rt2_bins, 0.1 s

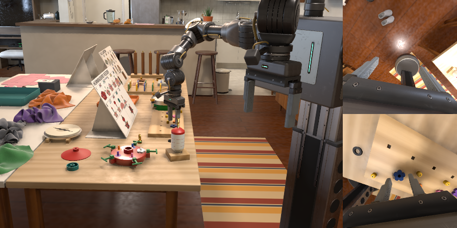R 257 -544 57, 0 0 -100, 9 -100 0, 45. L 544 295 369, 0 0 -100, 0 -100 0, 110. Base. Camera 1104 793 597, -50 -81 -31, -85 52 2

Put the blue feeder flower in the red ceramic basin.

0 129 128 123 128 128 128 150 128 128 128 128 128 128 0 128 128 128
